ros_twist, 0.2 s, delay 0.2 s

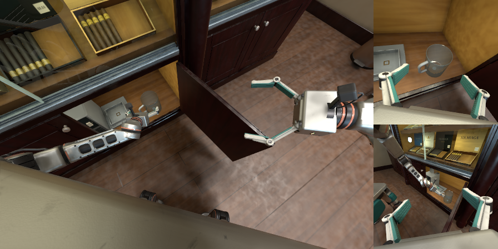R 565 -117 680, 5 94 -33, 97 3 23, 144. L 668 353 296, 73 21 -65, 31 -95 3, 144. Camera 341 13 1025, 37 9 -93, 23 -97 0

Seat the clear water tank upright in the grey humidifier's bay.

right_twist: {linear: {x: 0.000, y: 0.000, z: 0.000}, angular: {x: 0.00, y: 0.00, z: 0.00}}
right_gripper: {position: 0.144}
left_twist: {linear: {x: 0.004, y: -0.001, z: 0.000}, angular: {x: 0.02, y: -0.01, z: -0.01}}
left_gripper: {position: 0.144}
